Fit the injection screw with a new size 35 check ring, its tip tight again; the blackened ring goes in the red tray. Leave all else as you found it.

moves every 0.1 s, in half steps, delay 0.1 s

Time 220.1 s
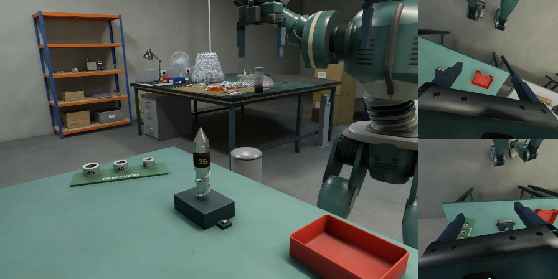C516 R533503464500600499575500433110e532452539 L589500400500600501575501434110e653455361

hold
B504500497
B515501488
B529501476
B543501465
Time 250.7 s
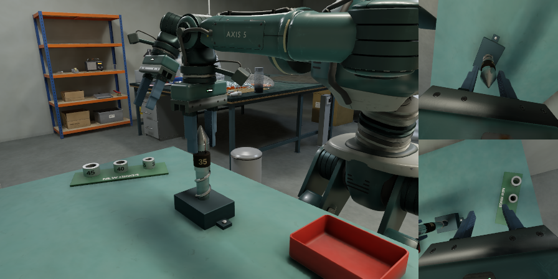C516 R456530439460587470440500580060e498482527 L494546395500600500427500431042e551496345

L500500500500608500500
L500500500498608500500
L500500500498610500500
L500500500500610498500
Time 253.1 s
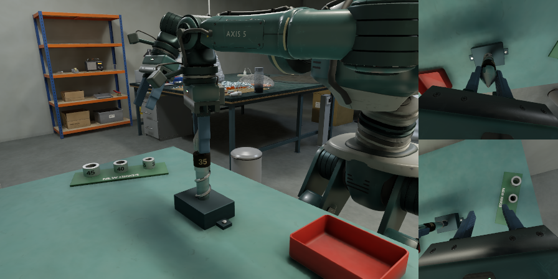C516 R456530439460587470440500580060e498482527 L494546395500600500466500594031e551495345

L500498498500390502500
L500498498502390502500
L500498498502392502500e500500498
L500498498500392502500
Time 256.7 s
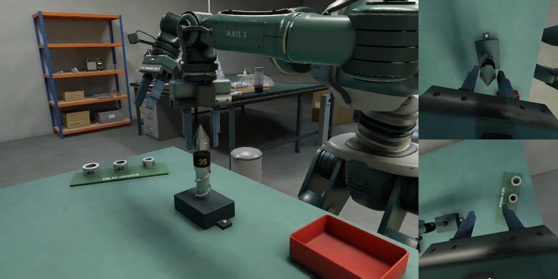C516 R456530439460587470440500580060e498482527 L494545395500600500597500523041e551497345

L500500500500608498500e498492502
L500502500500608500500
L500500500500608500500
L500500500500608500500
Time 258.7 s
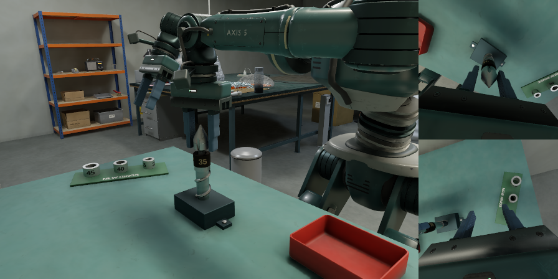C516 R456530439460587470440500580060e498482527 L494546394500600500421500561041e551495345

L500500502500608498500
L500500500500608498500e500498500
L500502500500602500500
L500500500500564500500
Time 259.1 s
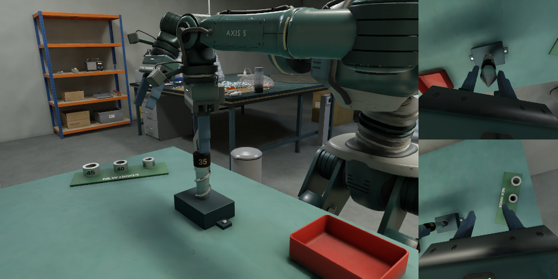C516 R456530439460587470440500580060e498482527 L494546395500600500488500599041e551495345

hold
L500500500500504500500
hold
hold
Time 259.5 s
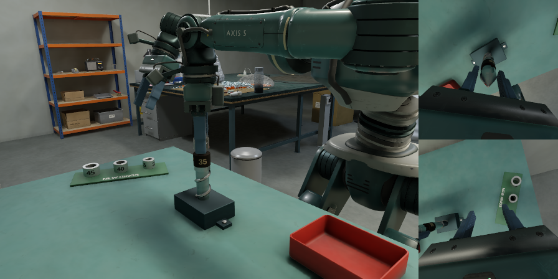C516 R456530439460587470440500580060e498482527 L494546395500600500508500600041e551495345

L500500500500498500460
hold
hold
hold
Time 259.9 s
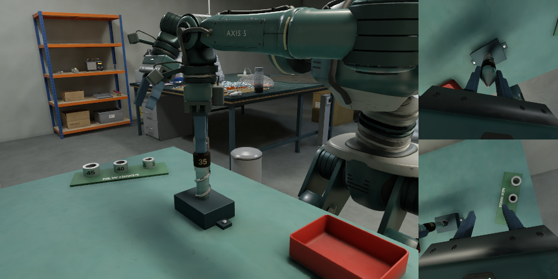C516 R456530439460587470440500580060e498482527 L494546395500600500507500600032e551495345

L500500500500494500500
L500500500500456500500
L500498500500414500500e500496500
L500498500500396502500
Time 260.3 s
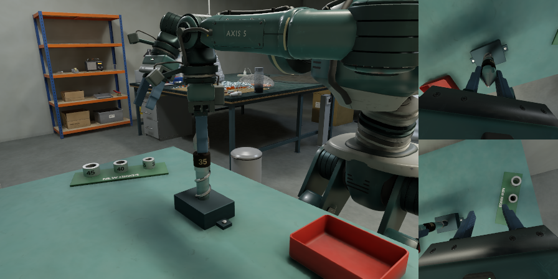C516 R456530439460587470440500580060e498482527 L494546395500600500485500599031e551495345

L500498500500392502500
L500498498500392502500e500496498
L500498498500392502500
L500498498502390502500
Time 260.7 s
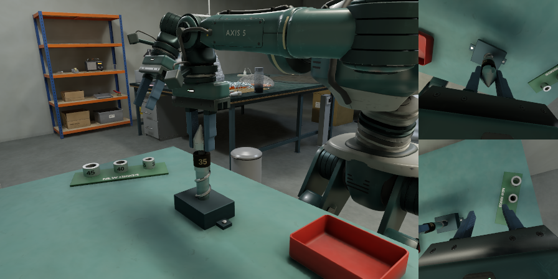C516 R456530439460587470440500580060e498482527 L494546395500600500419500558031e551495345

L500498498502390502500
L500498498500392502500e503498497
L503496497500392502500
L503496497500392502500
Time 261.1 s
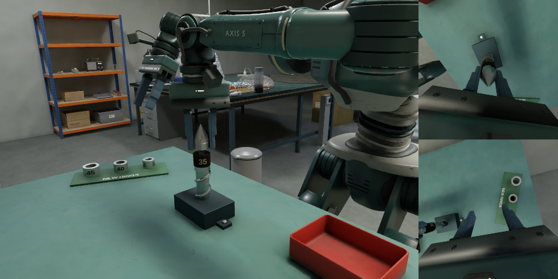C516 R455530439460587470440500580060e498482527 L494546395500600500402500482031e550495345

L503496497500390502500
L503496497500390502500e500498498
L505496497500392502500
L505496497500392502500
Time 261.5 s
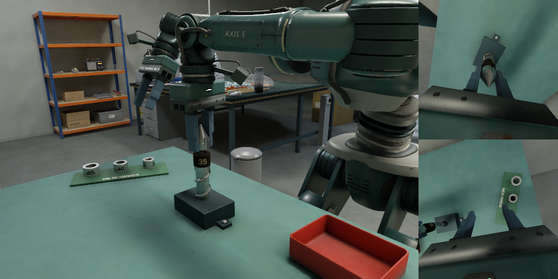C516 R455530439460587470440500580060e498482527 L493546395500600500445500416031e550496345

L504496499500392500500e503496497
L504494499500392500500
L506494499500392500500
L506494499500392500500
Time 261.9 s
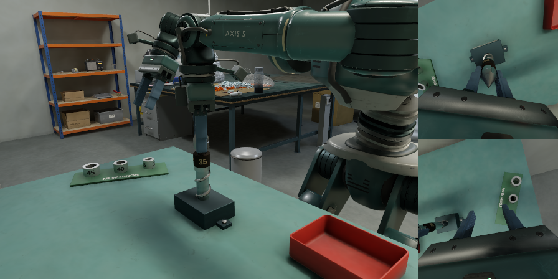C516 R455530439460587470440500580060e498482527 L493546395500600500522500403031e551496345

L506494501500392500500e503498497
L506494501500390500500
L504494501500392500500
L504494501502392502500
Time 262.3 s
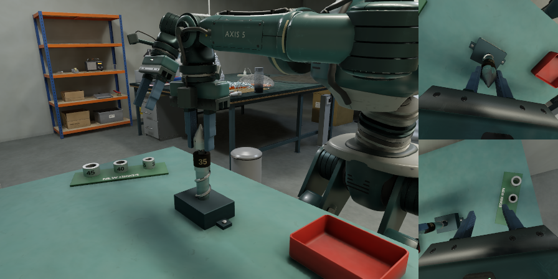C516 R455530439460587470440500580060e498482527 L494546394500600500581500441031e551496345

L503496503502392502500e500498498
L502498500500392500500
L502498500500400500500
L502498502500436500500
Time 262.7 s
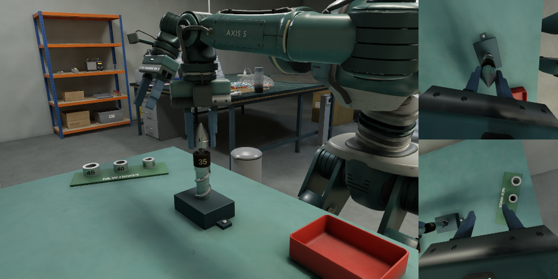C516 R456530439460587470440500580060e498482527 L494545394500600500597500526031e551497345

L502498500500476500500
hold
hold
L500486502
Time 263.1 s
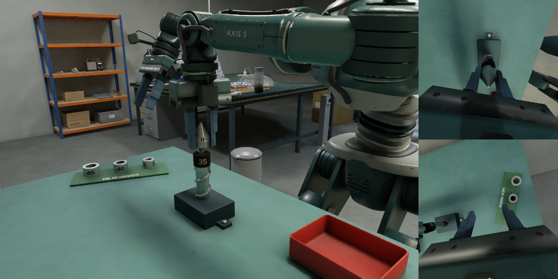C516 R456530439460587470440500580060e498482527 L494545394500600499590501544031e551497345

L500470500
L501454494
R503500497e500498500 L502444482e506466491
R514500483500496500500 L506446454e516468473
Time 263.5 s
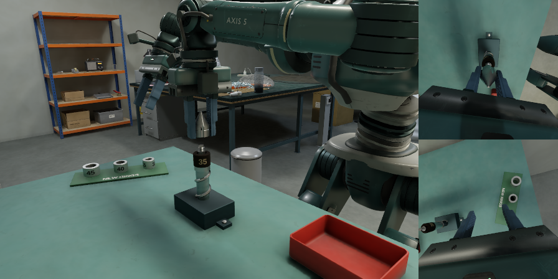C516 R456530439460587470440500580060e498482527 L494538394500600500590500544031e551495345

R529500463500494500500 L509456424e528476455
R543498444500490498500 L511476404
R554500430500488498500 L513490396
R560500423500486500500 L513496394
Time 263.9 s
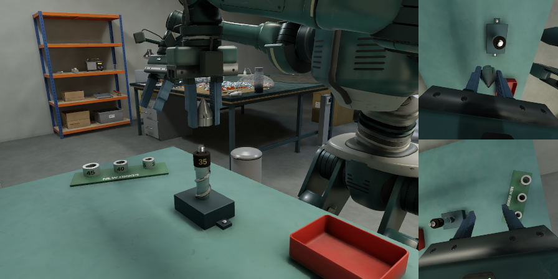C516 R463530430462587468436500577060e496479523 L496530377500600500590500544031e556490337

R563500420500486500500 L513496396
R563498420500486500500 L513496396
R563500420498486500500e478472423 L513496396
R563500420498486500500 L513496396
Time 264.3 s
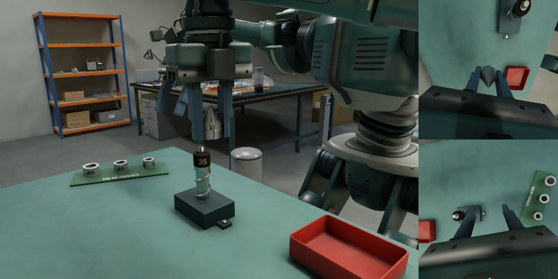C516 R476530413465587465428500570060e489475508 L499529354500600500590500544031e566491326

R562500422498486500500 L511496396e533492472
R559508427500488500500 L512496400e534490475
R551516436500488500500 L510496408500500500500
R534526458 L507496430
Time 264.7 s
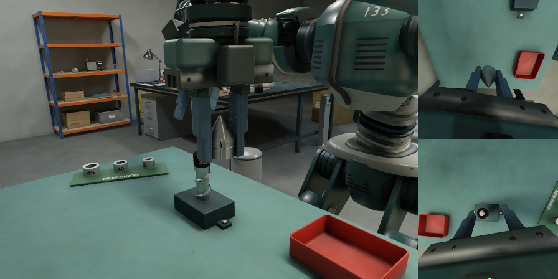C516 R489531396469587462422500562060e486470490 L502529332500600500590500544031e574490320

R514532483498496500500 L506496452
R503522497 L503496478
L499498494
hold
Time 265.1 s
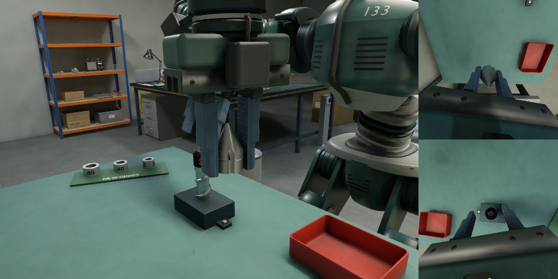C516 R492536392470587460420500560060e485472483 L503528323500600500590500544031e576489318

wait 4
L502498502
hold
hold
hold
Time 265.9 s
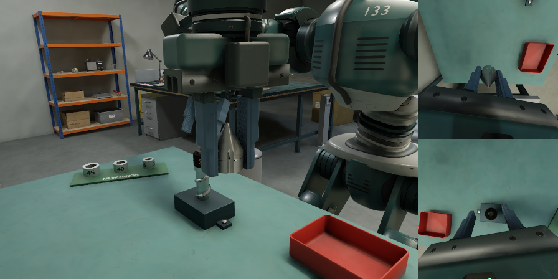C516 R492536392470587460420500560060e485472483 L503528324500600500590500544031e576489318

R502516502
R501536504
R501554504 L500500500
R500558502
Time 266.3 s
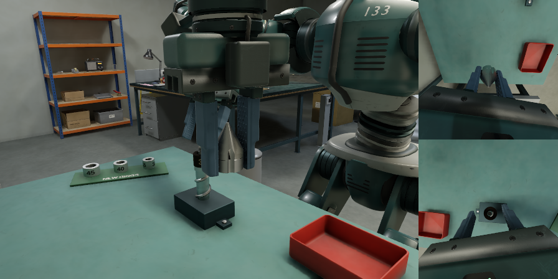C516 R492541393470587460420500560060e484474483 L503528324500600500590500544031e576489318

R502550500e497520487
R502534500
R500518500
hold
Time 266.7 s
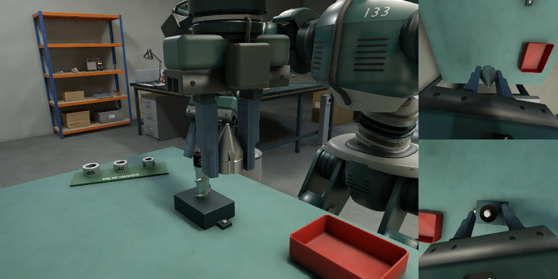C516 R492550393470587460420500560060e483479481 L503529324500600500590500544031e576490318

hold
hold
R500498500500500500460
R500500502500500500460
R500500502500500500460
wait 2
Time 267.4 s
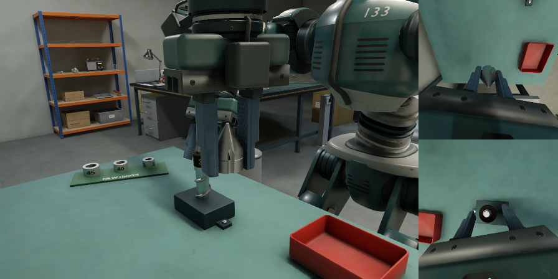C516 R492551393470587460420500560060e483480481 L503529324500600500590500544031e576490318

hold
R500500500500500500460
R500500500500500500460
R500500500500500500464
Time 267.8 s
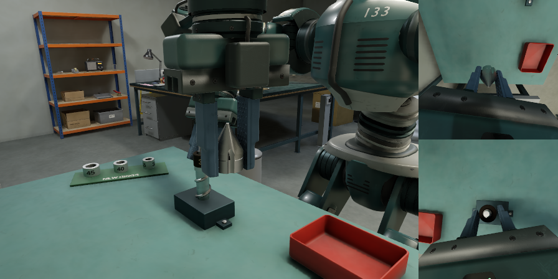C516 R492551393470587460420500560036e483480481 L503529324500600500590500544031e576490318

hold
hold
hold
R500480500
R500458500
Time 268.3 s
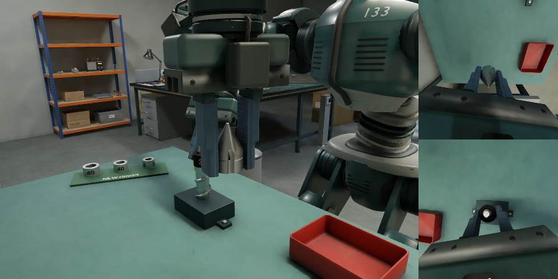C516 R492551393470587460420500560034e483480481 L503529324500600500590500544031e576490318

R500444498
R503440497
R518440485500496500500
R537448473502490500500e508466473
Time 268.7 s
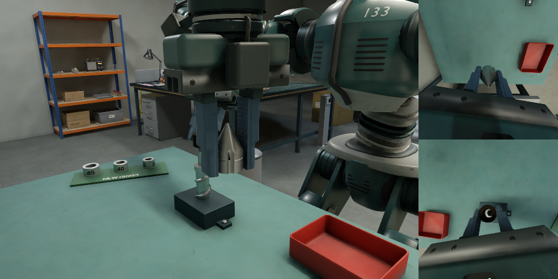C516 R493540393470587460420500560034e484475483 L503529324500600500590500544031e576490318

R561474456502482498500e508474446
R576502443500478498500e508490428
R583520440500476498500e507504422
R583524440500476498500e512508419
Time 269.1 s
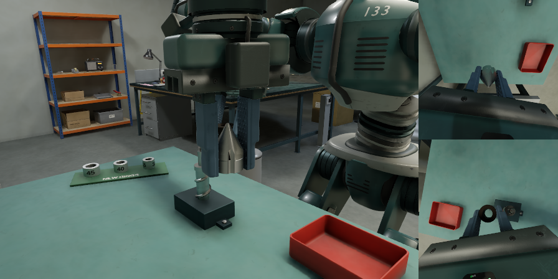C516 R507535382477588458413500549034e486470473 L503529324500600500590500544031e576490318

R582528442500476500500
R580534444500476500500
R576540445498478500500
R575546447498478500500
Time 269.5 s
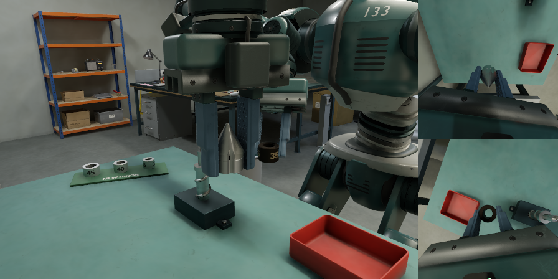C516 R524542370485588455405500532034e489473455 L503529324500600500590500544031e576490318

R572552450498478500500e529536426
R570554452498480500500e529538433
R565556455496482499500e529538441
R558554460496482499500
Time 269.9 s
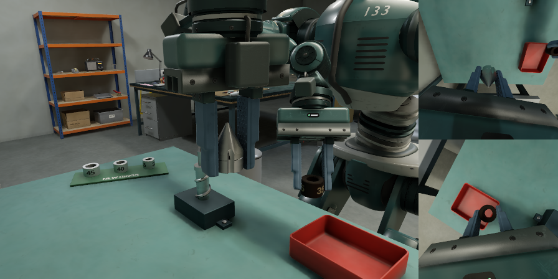C516 R540554359492587452402500517034e495481439 L503529324500600500590500544031e576489318

R546540469498486500500
R531526480498492502500
R515514489
R503504497500498500500
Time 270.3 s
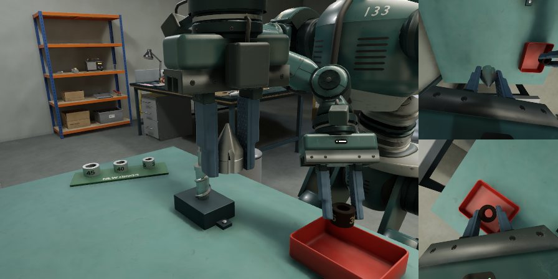C516 R549562353496587450400500509034e501488430 L503529324500600500590500544031e576490318

hold
R500498502
hold
hold
R495516495
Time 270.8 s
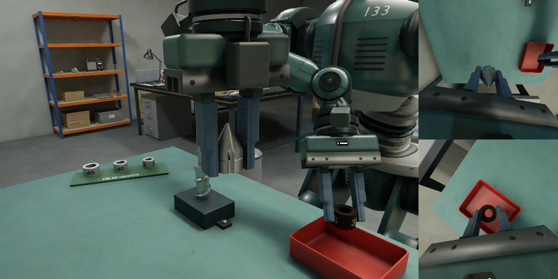C516 R548562353496587450400500508034e501488429 L503529324500600500590500544031e576490318

R492534490500502500500
R494550490
R497554495e506532489
R500546500
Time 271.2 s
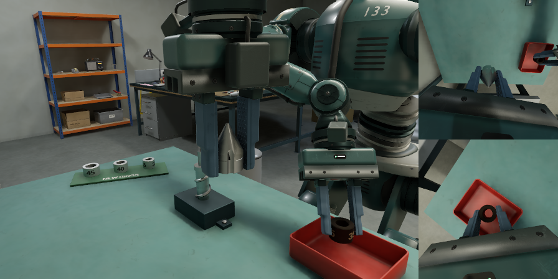C516 R547569351496587451400500509034e502493428 L503529324500600500590500544031e576490318

R500532500
R500522500
R500516500
hold
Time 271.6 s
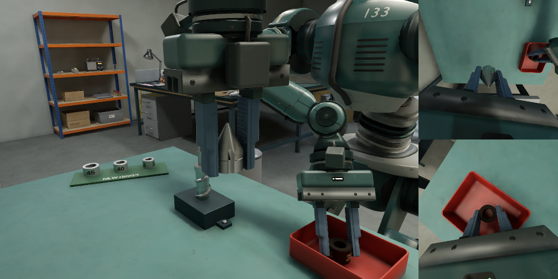C516 R547577351496587450400500509034e503498427 L503529324500600500590500544031e576490318

hold
R500502500500500500514
hold
hold
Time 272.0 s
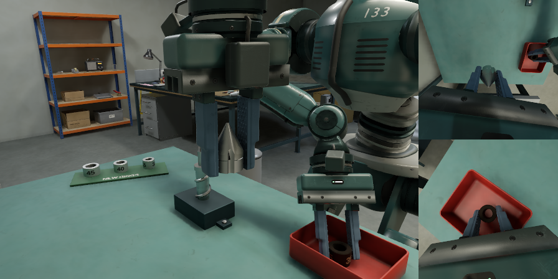C516 R547578351496587450400500509034e503498427 L503529324500600500590500544031e576490318

hold
R502496500
R500476500
R498448500
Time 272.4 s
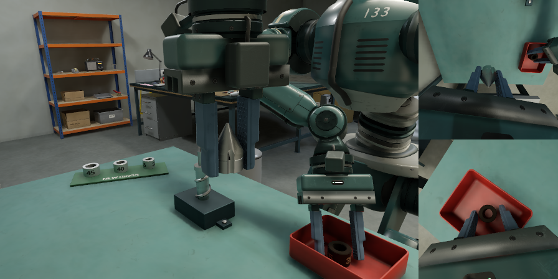C516 R547578351496587450400500509048e503498427 L503529324500600500590500544031e576490318

R498420502e494444507
R498402502e491432514
R495394505500502500500e492432519
R487398513502506498500e488438528
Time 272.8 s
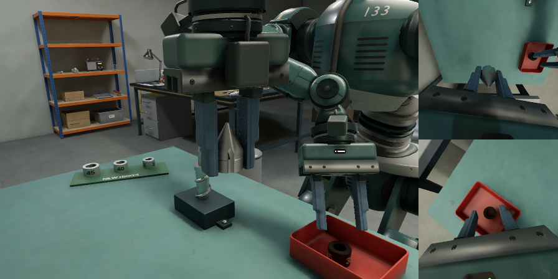C516 R547565351496587450400500509048e501488429 L503528324500600500590500544031e576489318

R464418535504512499500e478446544
R442440557505520497500e465456564
R429458572507526497500e461466575
R424468577507528497500e464472580
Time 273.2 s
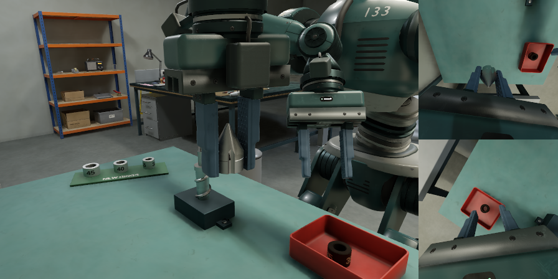C516 R540544358492588453402501518048e496476439 L503529324500600500590500544031e576490318

R424472577507528497500e467476585
R423474579507528497500e473480586
R423478579506528499500e476484589
R423484581504528499500e482488592
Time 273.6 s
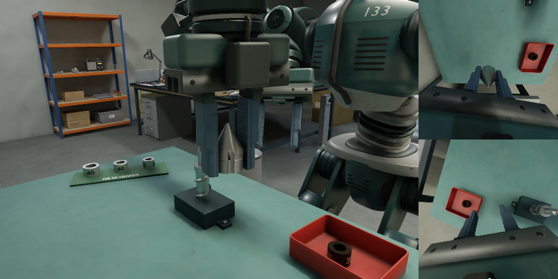C516 R523537375485590459407502538048e489470457 L503529324500600500590500544031e576490318

R422490583504530499500
R424494584504530501500
R425500582504530501500
R425508582504530501500e501508588
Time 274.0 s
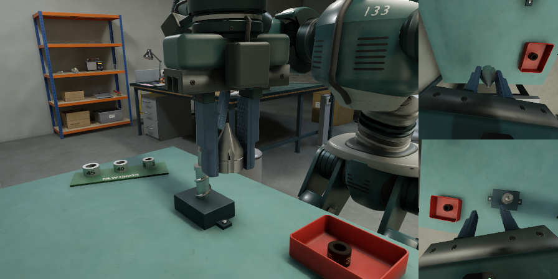C516 R507534393477591465418501557048e485469477 L503529324500600500590500544031e576490318

R424516584503528503500e505512587
R426520584502528502500e510518586
R429528583502528502500
R431534581502528502500
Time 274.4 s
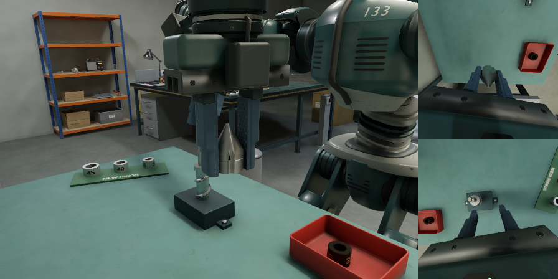C516 R490537411470591472432500573048e486472497 L503529324500600500590500544031e576490318

R433540581501528504500
R433542579499526504500
R435544580499526504500e525530565
R433544579499526506500e526528557
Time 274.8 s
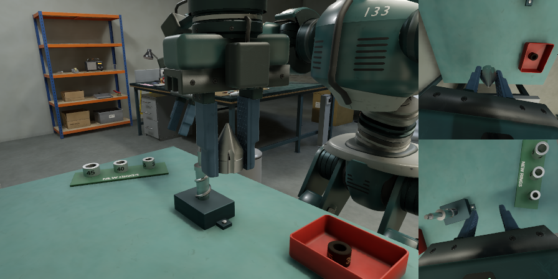C516 R477544426464591478446499584048e490481513 L503529324500600500590500544031e576490318

R436544578499526506500e527528553
R435544580499526506500e528528549
R436542576497524505500
R441540571497524505500
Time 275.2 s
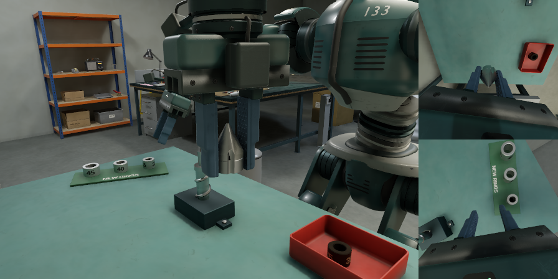C516 R461555445456589485466499594048e496487525 L503529324500600500590500544031e576489318

R455532558499518506500
R467520538499512504500
R484510519500506502500
hold
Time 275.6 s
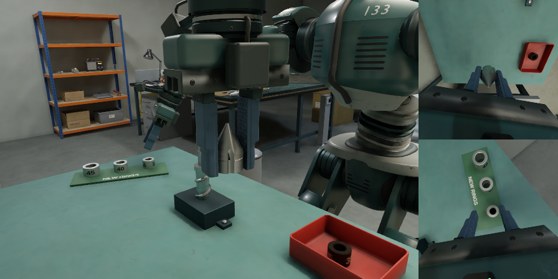C516 R451561457452587490478500598048e500491531 L503529324500600500590500544031e576489318

hold
hold
hold
R500516500500500500508
R500532502
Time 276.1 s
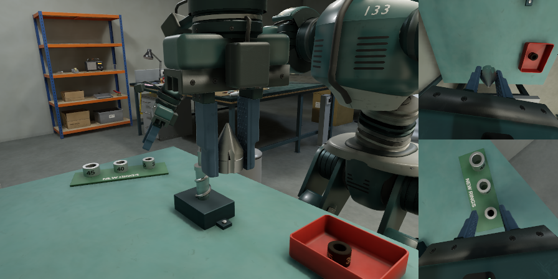C516 R450562458452587490480500598048e500491531 L503529324500600500590500544031e576489318

R500548502
R500554500
R500546500
R502532502
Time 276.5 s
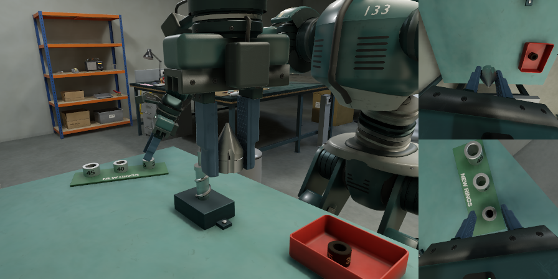C516 R450571458452587490480500598056e498493529 L503529324500600500590500544031e576489318

R502516500
hold
hold
hold
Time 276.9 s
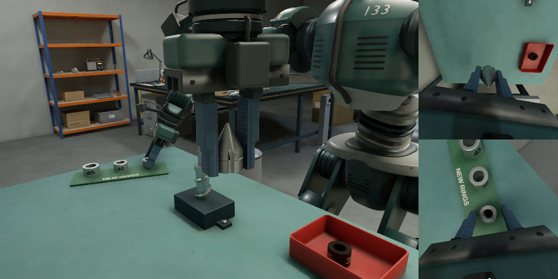C516 R450576458452587490480500598056e497494528 L503529324500600500590500544031e576489318

R500500500500500500460
R500500500500500500460
R500500500500500500460
R500500500500500500460
R500500500500500500465
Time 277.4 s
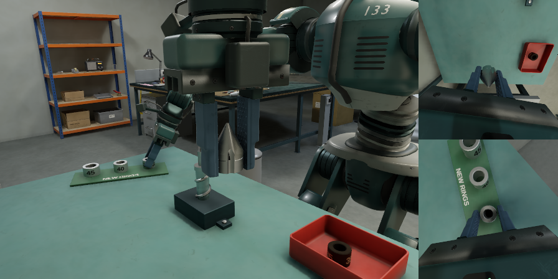C516 R450576458452587490480500598036e497494528 L503529324500600500590500544031e576489318

hold
hold
hold
R500478500
R500454498
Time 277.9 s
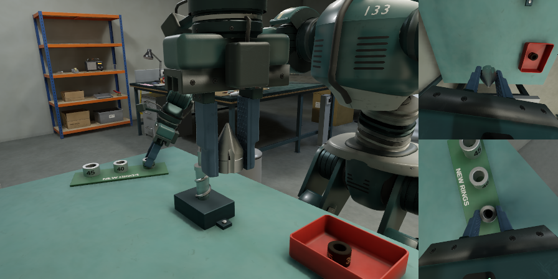C516 R450576458452587490480500598034e497494528 L503529324500600500590500544031e576489318

R507428487500498500500
R514416474500494500500
R526418459500486498500
R535428442500480498500
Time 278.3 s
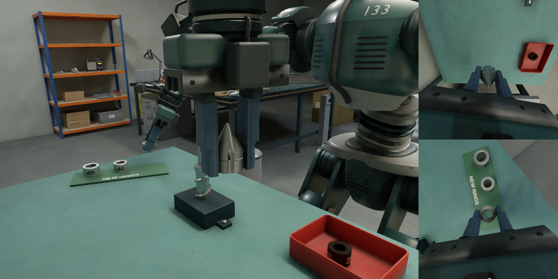C516 R452560455452587489477500597034e499492530 L503529324500600500590500544031e576489318

R544440430500478498500
R548450423500476498500e473470457
R551456419500474498500
R553458419500474498500
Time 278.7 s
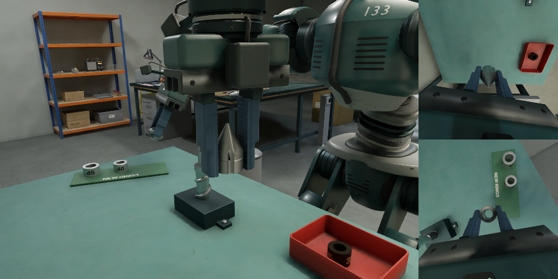C516 R462548439456588481460500592034e495487524 L503529324500600500590500544031e576490318

R553460419498476498500
R551462417498474498500
R553466418498472500500e477472436
R553470416498472502500e480468432
